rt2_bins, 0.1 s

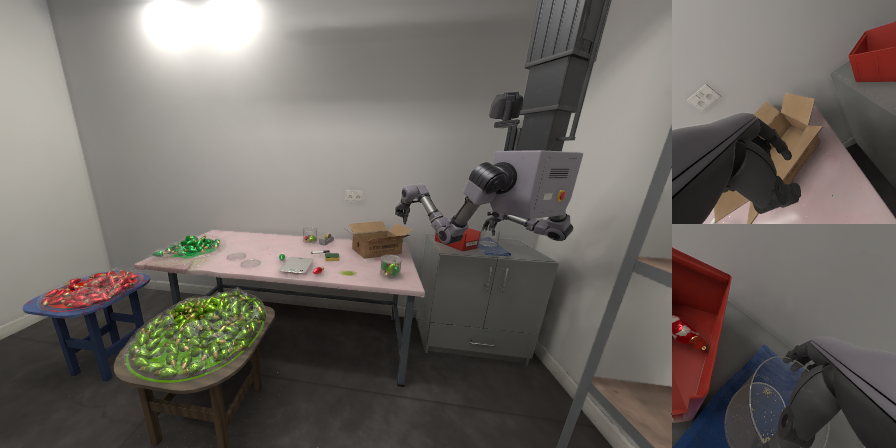R 459 -481 915, 0 0 -100, 85 -52 0, 96, tips 15 -22 118, 26 109 122, 5 107 125, -16 103 122, -39 99 104. L 563 184 1020, 0 0 -100, -92 39 0, 19, tips 15 -23 124, 22 -70 126, 5 -43 74, -11 -40 66, -27 -37 60. Base. Camera -630 1159 1391, 89 -38 -26, -39 -92 2

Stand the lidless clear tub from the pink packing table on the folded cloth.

0 128 128 124 128 128 128 0 128 128 128 128 128 128 128 128 128 128 128 128 128 128 128 128 128 128 128 128 128 205 128 128 128 128 128 128 128 128 128 128 128 128 128 128 128 128 128 128
